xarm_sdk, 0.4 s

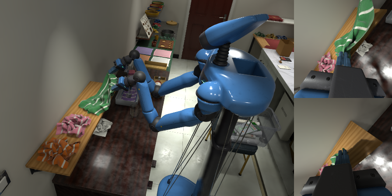R 719 -221 458, 75 8 -66, -45 -68 -58, 2. L 632 -5 462, 76 -20 -62, -64 -42 -65, 3. Base. Camera 279 1160 1247, 9 -82 -57, -98 -16 7
right.set_servo_cartesian([719.4, -221.4, 458.2, -138.6, -28.1, -55.9])
right.set_gripper_position(21)
left.set_servo_cartesian([632.1, -5.4, 462.0, -133.5, -26.7, -81.8])
left.set_gripper_position(26)
base.move(0.0, 0.0, 0.0)

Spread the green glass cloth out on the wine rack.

right.set_servo_cartesian([687.4, -230.9, 479.0, -130.1, -22.9, -66.0])
right.set_gripper_position(44)
left.set_servo_cartesian([624.5, -4.8, 482.8, -126.3, -20.3, -85.8])
left.set_gripper_position(0)
